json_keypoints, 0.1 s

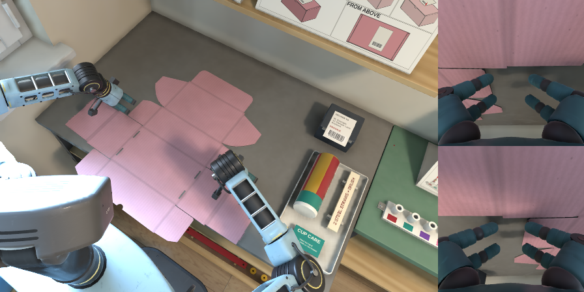R 486 -54 8, 36 1 -93, 0 100 2, 35, tips 19 -25 110, 19 26 111, -19 24 109, -19 -24 109. L 486 416 17, 38 0 -93, 0 100 0, 49, tips 19 32 117, 19 -33 118, -19 -31 116, -19 31 116. Base. Camera 93 -198 940, 42 23 -88, 56 -83 5
{"right": {"points": [443.0, -55.7, 119.7, 485.6, -81.4, 7.1, 485.8, -26.6, 8.0], "thumb": [18.5, -24.7, 110.4], "index": [18.6, 26.3, 110.7], "middle": [-18.6, 24.5, 109.2], "ring": [-18.6, -24.4, 109.2]}, "left": {"points": [441.3, 415.7, 128.4, 486.5, 450.4, 17.3, 486.4, 381.4, 17.2], "thumb": [18.6, 32.4, 117.4], "index": [18.6, -32.8, 117.8], "middle": [-18.6, -30.6, 116.4], "ring": [-18.6, 30.6, 116.4]}, "base": [0.0, 0.0, 0.000]}

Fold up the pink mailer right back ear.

{"right": {"points": [458.3, -56.8, 131.6, 490.7, -70.1, 13.6, 490.2, -16.2, 19.9], "thumb": [18.5, -24.7, 109.4], "index": [18.6, 26.3, 109.8], "middle": [-18.6, 24.6, 109.1], "ring": [-18.6, -24.6, 109.1]}, "left": {"points": [446.3, 408.5, 159.0, 494.6, 465.6, 48.3, 484.1, 348.5, 45.8], "thumb": [18.6, 55.4, 131.4], "index": [18.6, -55.8, 131.8], "middle": [-18.6, -54.5, 131.3], "ring": [-18.6, 54.5, 131.3]}, "base": [0.1, 0.2, 0.000]}
